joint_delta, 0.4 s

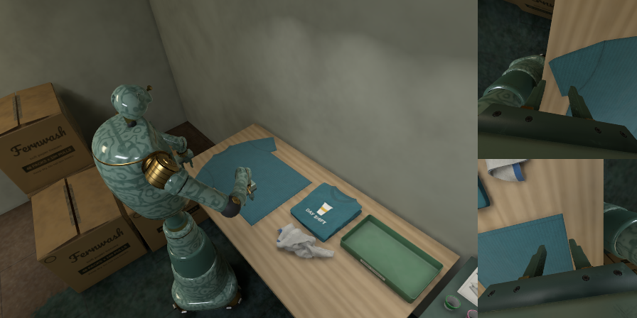R joints 38 29 -72 83 73 -89 -15, 382 -162 178, -1 1 -100, -100 -7 1, 45. L joints -2 56 -44 112 60 -83 -16, 225 313 177, -1 1 -100, 100 7 -1, 45. Torso joints 622. Base. Camera -46 -1101 1428, 31 68 -67, 84 -52 -14

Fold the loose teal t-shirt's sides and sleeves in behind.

R502504502512503491508500 L511512486510503504511500 T459
